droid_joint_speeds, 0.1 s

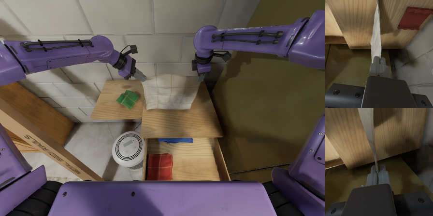R joints 142 19 35 87 -29 -83 -26, 578 -198 1162, 18 -21 -96, 98 0 19, 6. L joints 136 33 39 90 -2 -55 117, 578 100 1162, 16 -61 -77, 98 0 20, 2. Torso joints 824. Base. Head 0 54. Camera 123 1 1530, 58 0 -81, 0 -100 0

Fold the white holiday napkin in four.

[0.13, 0.06, -0.07, 0.41, -0.09, 0.15, 0.12, 1.00, 0.09, 0.10, -0.11, 0.32, -0.03, 0.14, 0.02, 1.00, 0.000, 0.000, 0.000, 0.00, 0.00, 0.00]
